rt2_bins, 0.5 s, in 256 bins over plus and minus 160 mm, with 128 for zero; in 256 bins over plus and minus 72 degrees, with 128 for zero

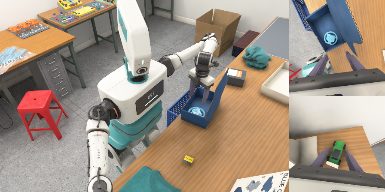R 707 -424 23, 52 -5 -85, -29 -95 -12, 68. L 265 252 236, -3 1 -100, 98 -20 -3, 77. Base. Camera 655 -569 1058, -52 53 -67, 75 65 -6

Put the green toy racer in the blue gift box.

0 128 128 128 128 128 128 144 128 128 128 128 128 128 101 128 128 128
